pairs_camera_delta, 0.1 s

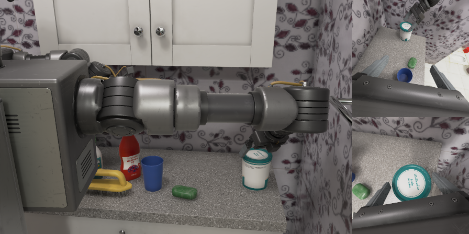R 283 118 1204, -20 53 82, 94 -13 31, 110. L -95 -7 1155, 79 61 11, -13 34 -93, 110. Camera 669, -1 -94 -35

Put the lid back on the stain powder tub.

R: position x=+0 y=-17 z=-13 rotation rx=+0.1 ry=-0.1 rz=+0.0 | L: position x=+0 y=+0 z=+0
